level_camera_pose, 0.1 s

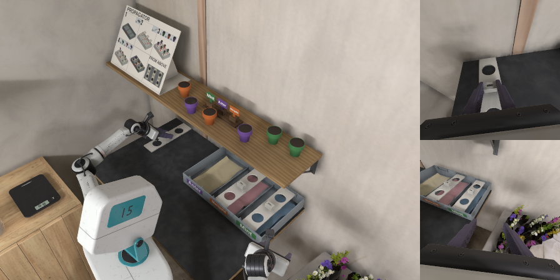R 224 1095 656, 38 71 60, 85 0 -53, 77. L -236 1241 1447, 56 64 52, 68 -1 -73, 36. Base. Camera 2153, 0 66 75, 100 1 0
R556774414538571560585500447077 L441810612556564552568499427036 B500500500

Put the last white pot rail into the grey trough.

L441809612556564552568499427026
